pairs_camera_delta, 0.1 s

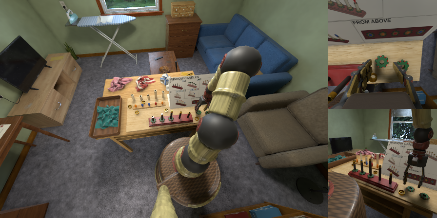R 335 6 998, 0 52 85, 99 -10 6, 69. Camera 926, 0 -52 -86

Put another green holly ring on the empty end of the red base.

position x=-1 y=+5 z=+8 rotation rx=+0.1 ry=+0.0 rz=+0.0
